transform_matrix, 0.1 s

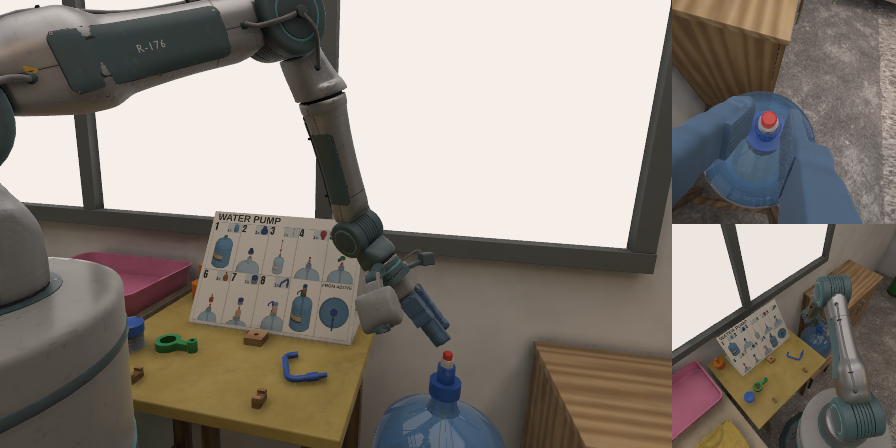R 549 -409 112, 9 -66 -75, -99 -13 -1, 27. Base. Camera -159 -501 465, 90 39 -21, 41 -91 3
matrix: 0.087 -0.992 0.094 0.549 -0.740 -0.127 -0.660 -0.409 0.667 -0.013 -0.745 0.112; gripper: 0.027
base: 0.000 0.000 0.000

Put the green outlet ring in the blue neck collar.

matrix: -0.013 -0.999 0.036 0.541 -0.780 -0.013 -0.625 -0.358 0.625 -0.036 -0.780 0.129
